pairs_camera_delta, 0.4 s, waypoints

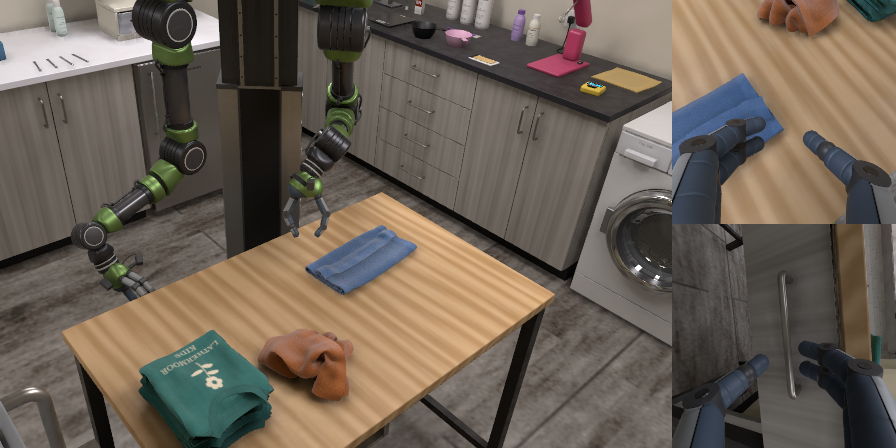R -487 208 1649, 78 60 -18, 29 -60 -75, 30, tips 0 -24 146, 12 23 147, -12 23 147. L -75 18 1618, 2 100 -2, -99 2 -11, 39, tips 0 29 146, 12 -27 146, -12 -27 147. Base. Camera 1851, 5 -83 -56

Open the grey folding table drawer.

R: position x=+31 y=+19 z=-9 rotation rx=-0.4 ry=+0.5 rz=+0.2 grip=+1 thumb thumb_x=+0 thumb_y=+0 thumb_z=+0 index index_x=+0 index_y=+0 index_z=+0 middle middle_x=+0 middle_y=+0 middle_z=+0 | L: position x=+0 y=+0 z=+0 grip=+1 thumb thumb_x=+0 thumb_y=+0 thumb_z=+0 index index_x=+0 index_y=+0 index_z=+0 middle middle_x=+0 middle_y=+0 middle_z=+0 | base forward=+0 left=+0 turn_left=+0.0
